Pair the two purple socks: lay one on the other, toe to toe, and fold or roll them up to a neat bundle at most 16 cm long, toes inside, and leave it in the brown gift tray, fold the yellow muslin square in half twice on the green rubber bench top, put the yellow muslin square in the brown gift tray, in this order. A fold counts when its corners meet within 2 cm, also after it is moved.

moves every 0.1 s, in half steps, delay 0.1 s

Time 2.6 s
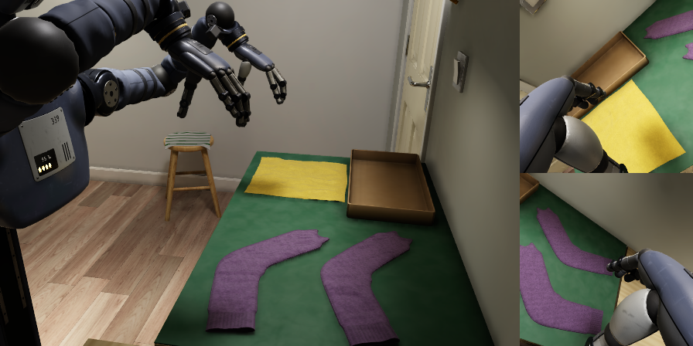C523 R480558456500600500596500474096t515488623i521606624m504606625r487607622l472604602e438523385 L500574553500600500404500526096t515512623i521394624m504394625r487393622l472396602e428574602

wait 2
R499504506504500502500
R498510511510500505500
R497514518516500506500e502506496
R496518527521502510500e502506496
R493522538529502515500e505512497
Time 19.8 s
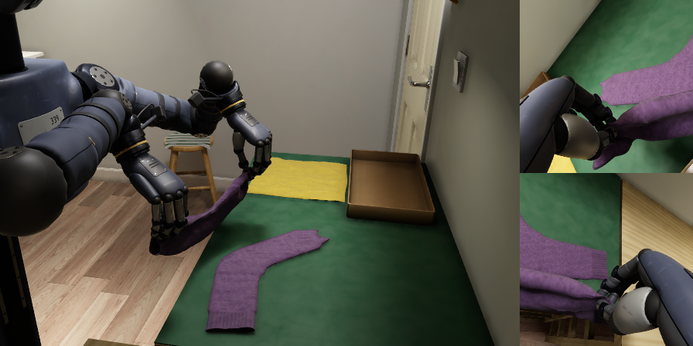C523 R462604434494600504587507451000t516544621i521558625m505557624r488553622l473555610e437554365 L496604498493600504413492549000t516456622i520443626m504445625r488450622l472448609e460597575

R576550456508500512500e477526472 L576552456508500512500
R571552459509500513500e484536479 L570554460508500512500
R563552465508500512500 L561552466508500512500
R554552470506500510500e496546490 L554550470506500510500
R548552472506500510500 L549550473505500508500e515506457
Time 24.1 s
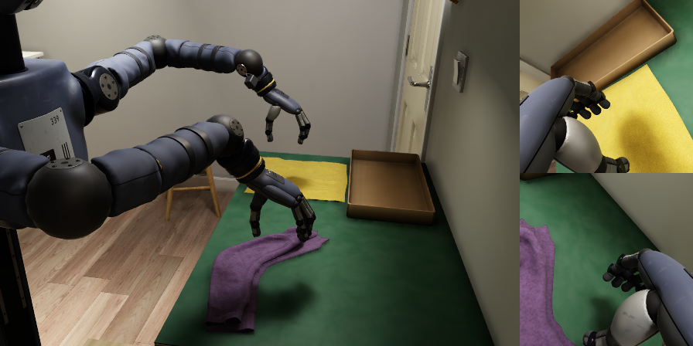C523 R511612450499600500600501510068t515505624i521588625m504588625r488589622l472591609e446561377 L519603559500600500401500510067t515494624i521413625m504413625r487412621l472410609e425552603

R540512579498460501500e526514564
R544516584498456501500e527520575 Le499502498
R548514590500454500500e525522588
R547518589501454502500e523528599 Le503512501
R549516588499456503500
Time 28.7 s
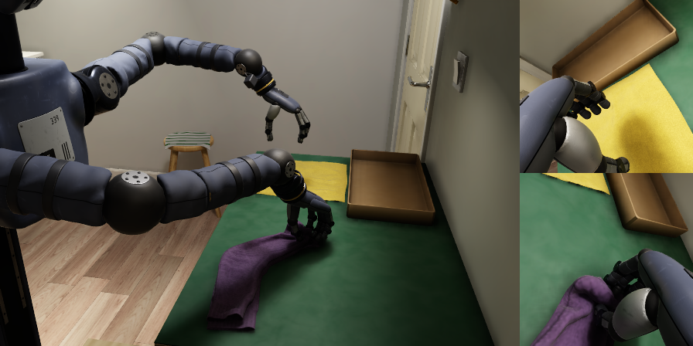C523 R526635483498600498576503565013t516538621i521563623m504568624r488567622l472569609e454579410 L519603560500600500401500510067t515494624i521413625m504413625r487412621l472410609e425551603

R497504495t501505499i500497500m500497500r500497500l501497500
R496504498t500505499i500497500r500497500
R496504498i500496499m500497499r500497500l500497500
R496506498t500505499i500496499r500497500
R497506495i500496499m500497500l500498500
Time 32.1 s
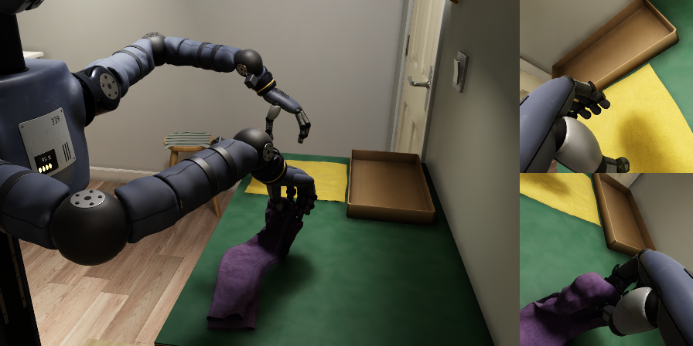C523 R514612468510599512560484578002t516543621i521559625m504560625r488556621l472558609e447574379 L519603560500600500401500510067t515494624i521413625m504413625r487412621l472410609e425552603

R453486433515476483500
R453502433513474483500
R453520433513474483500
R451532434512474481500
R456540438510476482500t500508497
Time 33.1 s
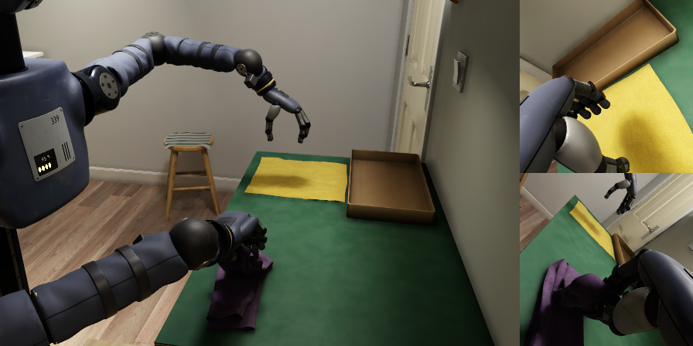C523 R492621437529587539515455588001t517544621i521560625m504560625r488556621l472558609e413596350 L519603560500600500401500510067t515494624i521413625m504413625r487412621l472410609e425551603

R490530485501494497500
R497510495
hold
hold
hold
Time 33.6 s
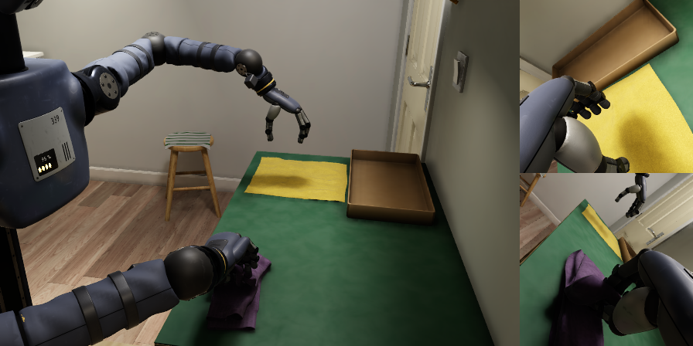C523 R489627433529587541510455589001t517544621i521560625m504560625r488556621l472558609e409600350 L519603560500600500401500510067t515494624i521413625m504413625r487412621l472410609e425551603

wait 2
Rt499502499i500496498m500500499r500503501l500503500
Rt499490502i500504500m500505500r500510501l500508500
Rt498482503i500509501m500509501r500509500l500512500
Rt499482503i500510501m500508501r500509500l501509500
Rt499489501i500506500r500506500l501506500
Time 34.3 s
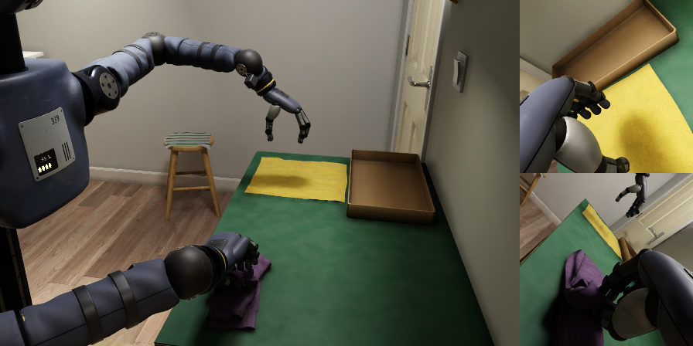C523 R489627433529587541510455589020t515531624i521566625m504567625r488564622l472568609e409599350 L519603560500600500401500510067t515494624i521413625m504413625r487412621l472410609e425551603

Rt500496500
Rl500502500
R501496497t500497500i500503500m500503500r500504500l500504500
R501472483t500488500i500511500m500512499r500511500l500510500
R500448469t500496500i500504500m500504499r500504500l500504500
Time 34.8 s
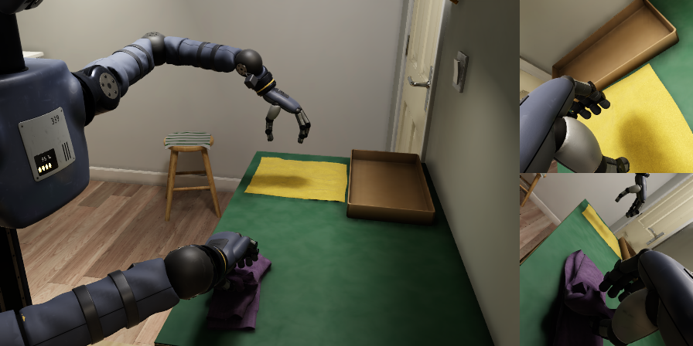C523 R489626433529587541510455589034t515523624i521571625m504571626r488572622l473574609e409599350 L519603560500600500401500510067t515494624i521413625m504413625r487412621l472410609e425551603

R500444469t500491500i500508500m500509500r500509500l500507500
R499452479498500501500t500497500i500503500m500503500r500504500l500504500e500468486
R500466496492502505500t500490500i500510500m500510500r500510500l500509500e511466491
R502478511485504510500m500507500e526464500
R502484529472504520500
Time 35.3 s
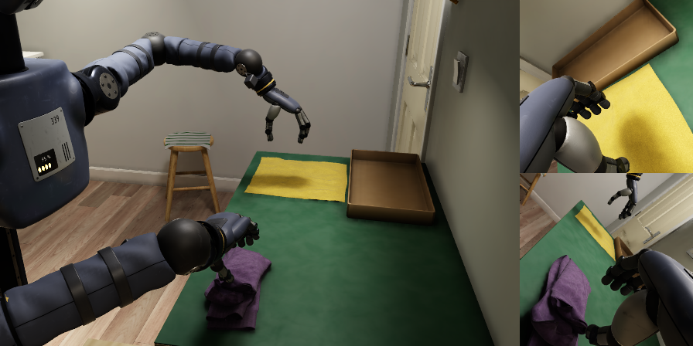C523 R489614428527589537512459590059t515510624i521584625m504584625r487585622l472586610e409592346 L519603560500600500401500510067t515494624i521413625m504413625r487412621l472410609e425551603

R504486540460508530500l500502500
R505490549454510532500
R506492553456510531500
R504494559466508524500
R504498562477506517500
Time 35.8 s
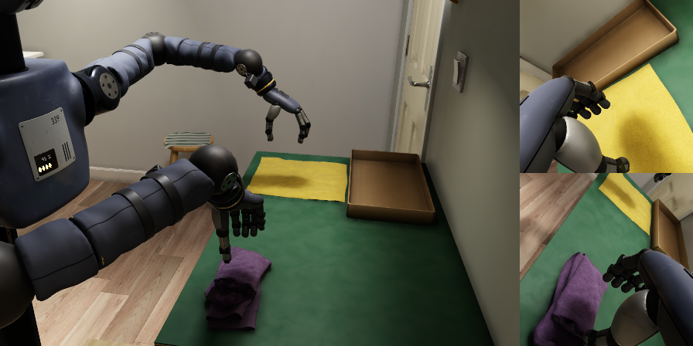C523 R490612438503600501525498597065t515507624i521587625m504587625r487587622l472589609e429577355 L519603560500600500401500510067t515494624i521413625m504413625r487412621l472410609e425551603

R504506566488502508500
R505514571497500502500
R506522577e533504548
R507526574e532504551
R505516549
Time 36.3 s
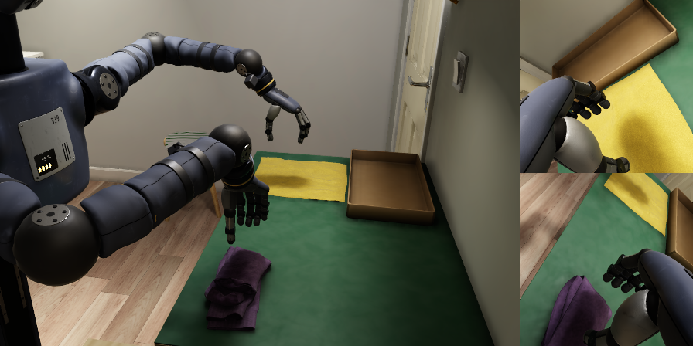C523 R491615457498600493526507596065t515507624i521587625m504587625r487587622l472589609e442573371 L519603560500600500401500510067t515494624i521413625m504413625r487412621l472410609e425551603

hold
hold
R498498497
hold
hold
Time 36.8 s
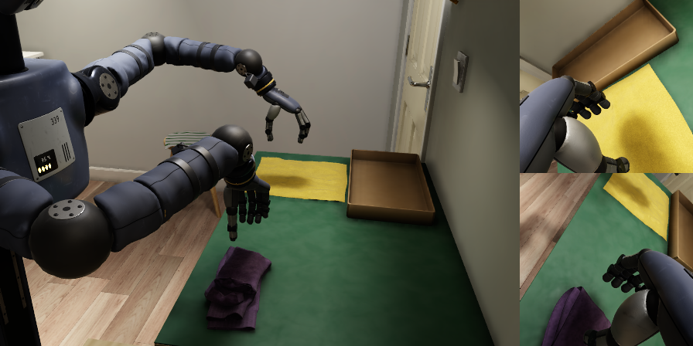C523 R491617461498600493526507596066t515507624i521587625m504587625r487587622l472589609e445574375 L519603560500600500401500510067t515494624i521413625m504413625r487412621l472410609e425552603

R501528502
R500554504
R500562504
R502554503502500499500
R501544502
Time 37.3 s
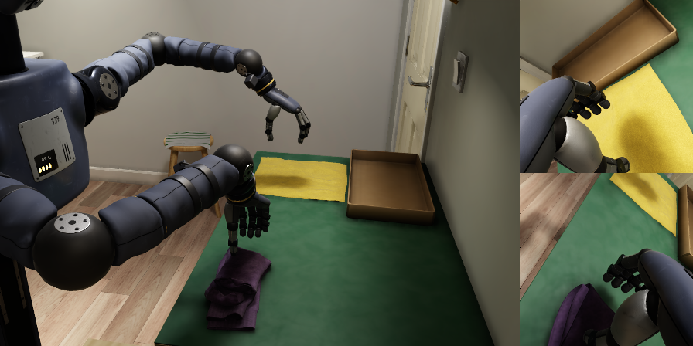C523 R491627462498600493526507596066t515507624i521587625m504587625r487587622l472589609e444579376 L519603560500600500401500510067t515494624i521413625m504413625r487412621l472410609e425552603

R500536500
R500530500
R500524500
R500514500
R499510498
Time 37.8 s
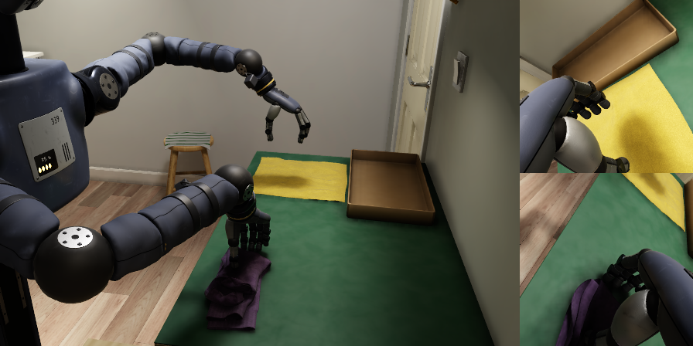C523 R492635462499600494526506596066t514506624i521587625m504587625r487587622l472589609e443584376 L519603560500600500401500510067t515494624i521413625m504413625r487412621l472410609e425551603

Rt501501500
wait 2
Rt501503500i500499500r500497500l500497500
R498508497t501507500i500497500m500499500r500494500l500494500
R498506497t501512500i500494500m500497500l500495500
R498506494t501517500i500491500m500495500r500496500l500497500
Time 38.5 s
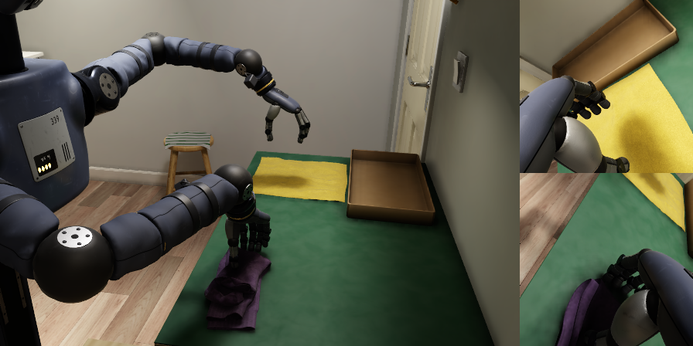C523 R492635462499600494526506596065t514507624i521585625m504587625r487583622l472584609e443584377 L519603560500600500401500510067t515494624i521413625m504413625r487412621l472410609e425552603

Rm500495500r500497500l500498500
R498506497t501519499i500492500m500494500r500496500l500497500
R499506498t501519497i500493499m500494499r500495500l500496500
R499506498t502517497i500493499m500494499r500495500l500495500
R499506498t501513498i500495500m500494500r500494500l500493500
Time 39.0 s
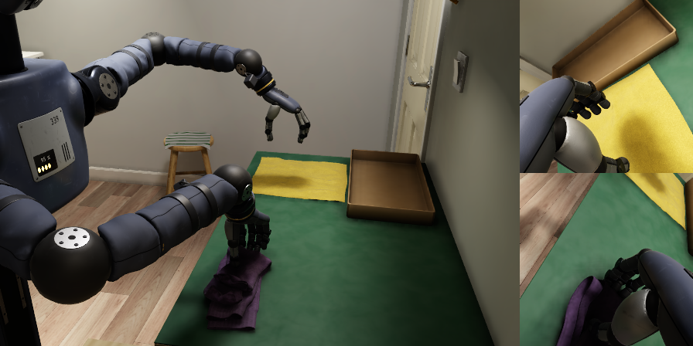C523 R491634461498600493526507596038t515522623i521573625m504578624r488577622l472579609e443584376 L519603560500600500401500510067t515494624i521413625m504413625r487412621l472410609e425552603

R499504498t501506499r500494500l500494500
R499504498t500503500r500495500l500495500
R499504498t500501500m500498500r500496500l500496500
R499504498t500501501m500498500r500497500l500497500
R498506497l500498500
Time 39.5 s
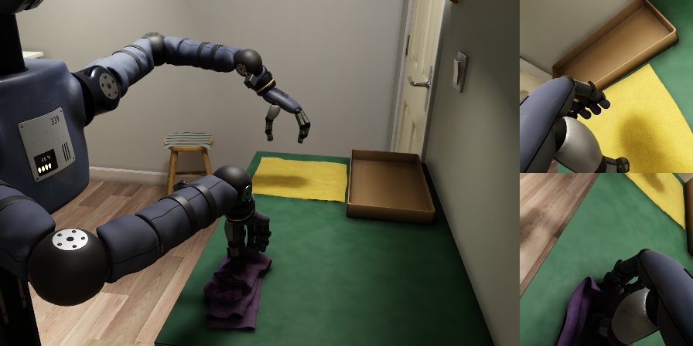C523 R491634460498600494526507596029t515527623i521570625m504572625r488569622l472571609e443584375 L519603560500600500401500510067t515494624i521413625m504413625r487412621l472410609e425552603

Rt500503500i500498500m500498500r500498500l500498500
R497506495t501508498i500495499m500497499r500498500l500498500
Rt501511498i500493499m500496500
R500504496t502512497i500493498m500496499r500498500l500498500
R500504496t501511498i500494499m500496500r500498500l500498500
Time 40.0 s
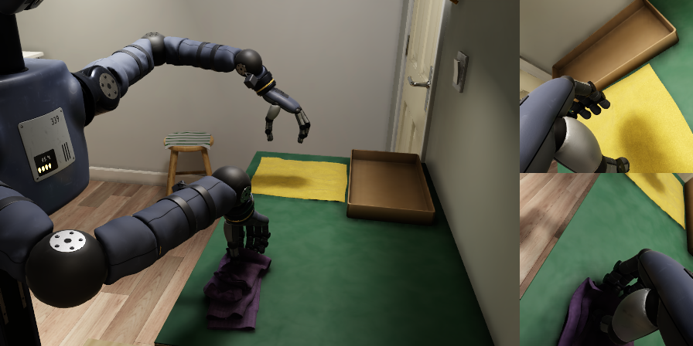C523 R491634460499600494526506596020t515532622i521565624m504568624r488566622l472568609e442584374 L519603560500600500401500510067t515494624i521413625m504413625r487412621l472410609e425552603

R498506497t501509498i500494499m500496500r500497500l500497500
R498506497t501508498r500497500
Rt501509498i500494499m500497500r500497500l501497500
R500506496m500497500r500497500l501497500
R500506496t502509497i500494498m500497499
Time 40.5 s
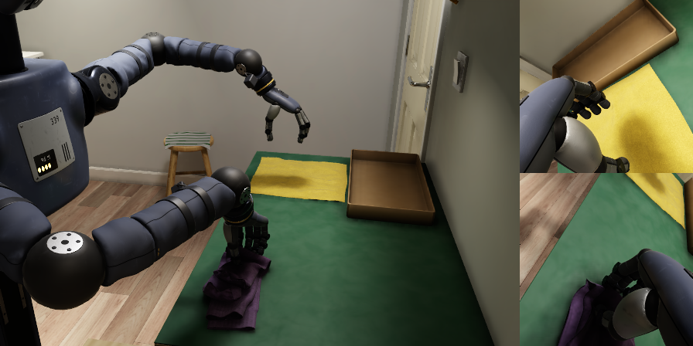C523 R491634459499600494526506596010t515537622i521562624m504563624r488562622l472564609e442584374 L519603560500600500401500510067t515494624i521413625m504413625r487412621l472410609e425552603

R500506496t502509497i500493498m500496499r500497499l500497500
R498506494
hold
R498504494
Rt501509497
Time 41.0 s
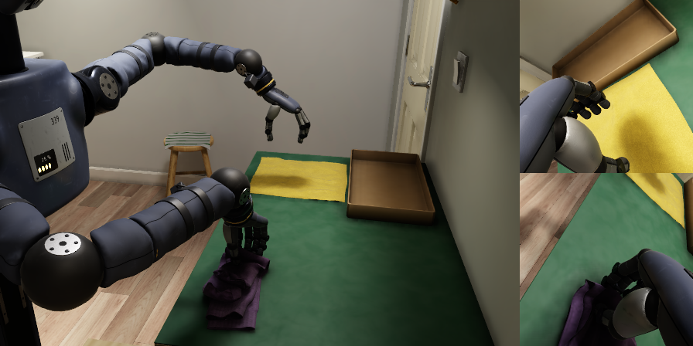C523 R490634458499600494526506596008t515539622i522561624m504562624r488559621l473560609e441584373 L519603560500600500401500510067t515494624i521413625m504413625r487412621l472410609e425552603

R498504494
R498504494r500498500
Ri499492498m500497499
hold
hold
R500490496l500499500
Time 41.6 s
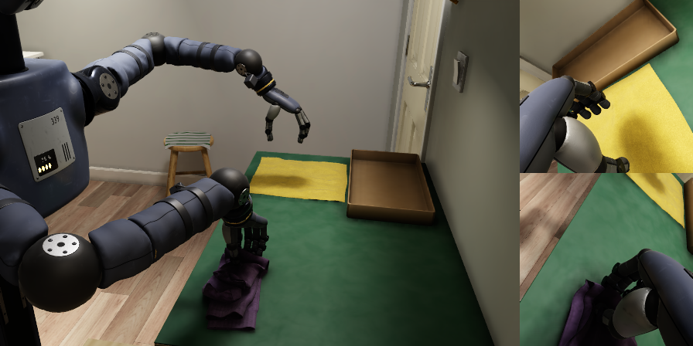C523 R490634458499600494526506596007t515539622i521561625m504562625r487559622l473560609e441584372 L519603560500600500401500510067t515494624i521413625m504413625r487412621l472410609e425552603

R500474496
R501464497m500497499
R500464500
R500476500t502510497m500497499
hold
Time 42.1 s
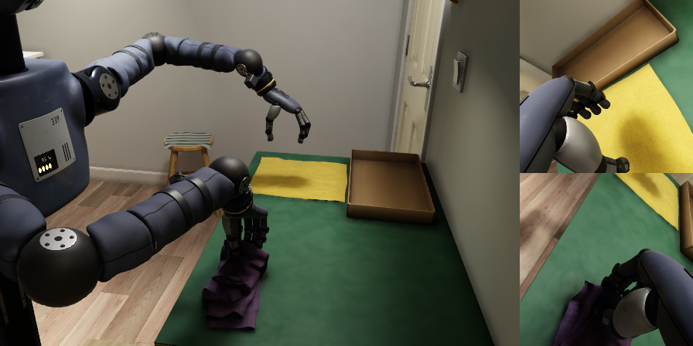C523 R490628457498600494526506596007t515539622i521561625m504561624r487558622l473559609e441581372 L519603560500600500401500510067t515494624i521413625m504413625r487412621l472410609e425552603

Ri500492498m500497499r500498500
Rm500496499l500499500
hold
Rt501511496
R499498498502500499500i499492498r500498500l500499500
R499482479513498499500
R498466459524494497500m500496499
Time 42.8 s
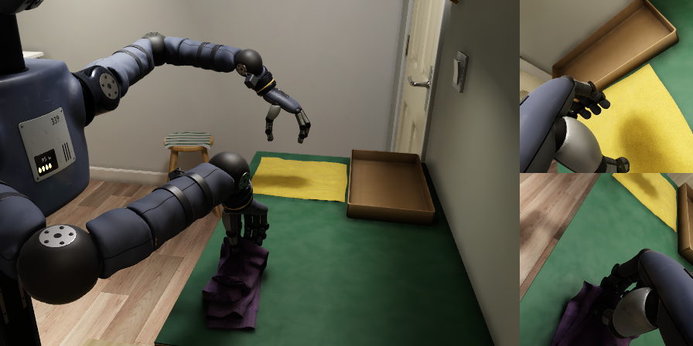C523 R490627457499600494526506596007t515538623i521560625m504560625r487557622l472558609e441581371 L519603560500600500401500510067t515494624i521413625m504413625r487412621l472410609e425552603

R498458444531490497500t502512496i499491497
R498456442531488497500l500499500
R499464439531488497500r500498499
R500474436531486497500m501496498e453524463
R498496430531486497500
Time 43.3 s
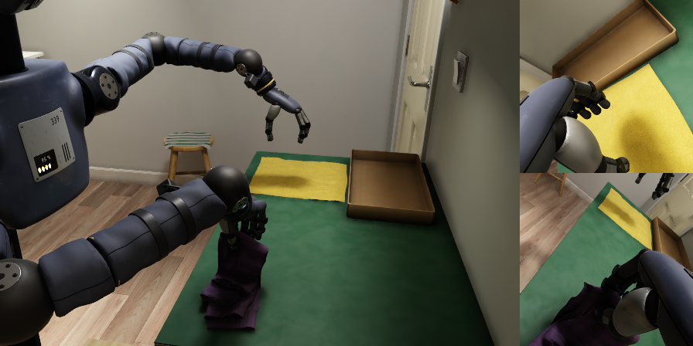C523 R490616444501598521517480596006t515539623i521560625m504560625r487556622l472557609e430586359 L519603560500600500401500510067t515494624i521413625m504413625r487412621l472410609e425552603

R499516427530486495500
R498532433527486494500t501512496
R498538442523488495500
R500540452516490495500
R501538464510492496500
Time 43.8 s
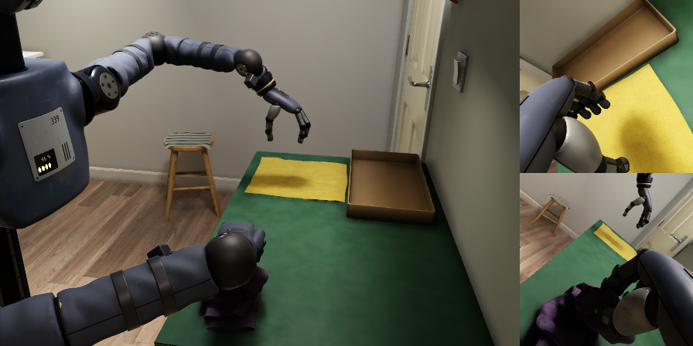C523 R489620427501589546504454589006t515539623i521560625m504559625r487555622l472557609e419596355 L519603560500600500401500510067t515494624i521413625m504413625r487412621l472410609e425551603

R500524481
hold
R500500500
R498500501500500500500
hold
hold
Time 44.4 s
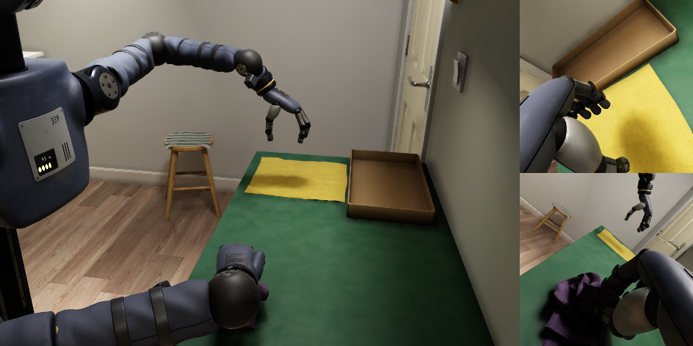C523 R489625423501587550500450587006t515539623i520560625m504559625r487555622l472557609e418599355 L519603560500600500401500510067t515494624i521413625m504413625r487412621l472410609e425551603

hold
Rt501505498i500496498m500500499r500503500l500504500
Rt500492501i500505500m500507501r500511500l500511500
Rt500483501i500512500m500512500r500516500l500512500
Rt500483501i500512500m500511500l500509500
Rr500507500l500509500
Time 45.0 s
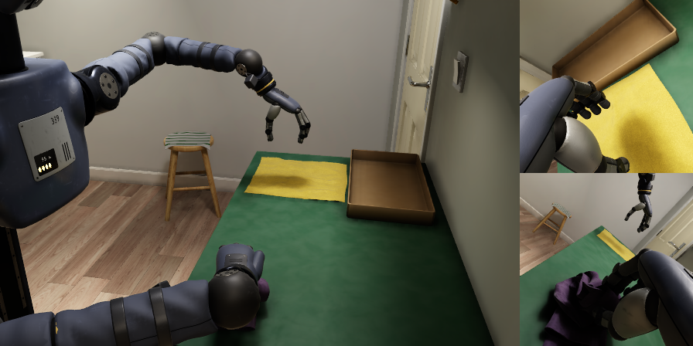C523 R489625423501587550500450587020t515531624i521565625m504566625r487566622l472566610e418600355 L519603560500600500401500510067t515494624i521413625m504413625r487412621l472410609e425551603

Rt500496500
hold
R501496497t500496500i500504500m500504500r501505500l500505500
R500474486t500488500i500512500m500512500r501512500l500513500
R501452476t500496500i500504500m500504500r500505500l500506500e499472484
